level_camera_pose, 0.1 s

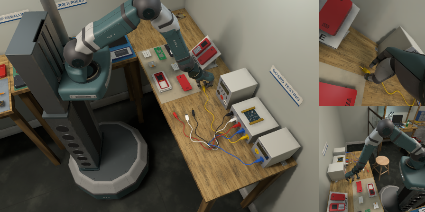R 211 1077 860, -2 100 5, 100 1 8, 13, tips 15 27 124, 15 67 125, 7 43 74. Base. Camera 1908, -2 83 56, 100 2 0
R553769465498600505600501508013t500500500i500500500m500500500 B500500500

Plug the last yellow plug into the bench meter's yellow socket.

R553772465498600505600501508013i499500500
